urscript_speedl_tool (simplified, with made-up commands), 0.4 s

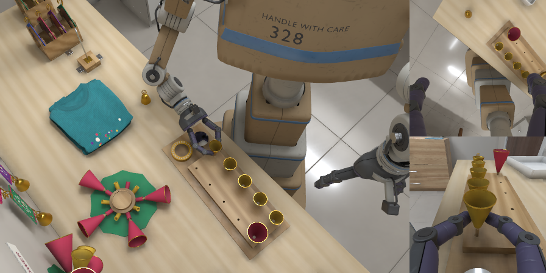R 49 1070 473, 59 26 -76, -79 0 -61, 15, tips 0 -15 146, 0 16 146. L 315 705 231, 0 100 0, -100 0 9, 126, tips 0 75 146, 0 -74 147. Base. Camera 1130, 2 90 43, 100 -2 0

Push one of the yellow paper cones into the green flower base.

right: speedl(in_tool([0.041, -0.001, -0.011, 0.00, 0.00, 0.00]), a=5)
right: rq_move(254)
right: set_thumb([0.000, 0.000, 0.000])
right: set_index([0.000, 0.000, 0.000])
left: speedl(in_tool([0.000, 0.000, 0.000, 0.00, 0.00, 0.00]), a=5)
left: rq_move(0)
left: set_thumb([0.000, 0.000, 0.000])
left: set_index([0.000, 0.000, 0.000])
set_base([0.000, 0.000, 0.000])
